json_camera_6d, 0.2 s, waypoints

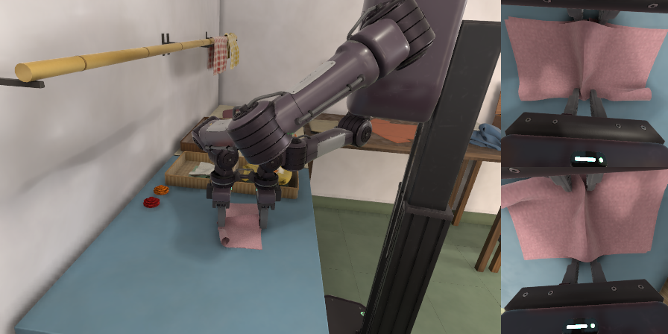R 37 163 960, -5 91 40, -5 -40 91, 21. L -85 157 955, -6 91 40, 0 41 -91, 20. Base. Camera 547, 6 -91 -40
{"right": {"position": [0.037, 0.163, 0.960], "rotation": [-0.998, -0.023, -0.061, -0.047, -0.403, 0.914], "gripper": 0.021}, "left": {"position": [-0.085, 0.157, 0.955], "rotation": [0.998, 0.050, 0.025, 0.002, 0.405, -0.914], "gripper": 0.020}, "base": [0.000, 0.000, 0.000]}

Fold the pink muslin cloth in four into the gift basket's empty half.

{"right": {"position": [0.038, 0.165, 0.961], "rotation": [-0.998, -0.016, -0.064, -0.052, -0.403, 0.914], "gripper": 0.018}, "left": {"position": [-0.085, 0.159, 0.956], "rotation": [0.998, 0.051, 0.025, 0.003, 0.406, -0.914], "gripper": 0.018}, "base": [0.000, 0.000, 0.000]}
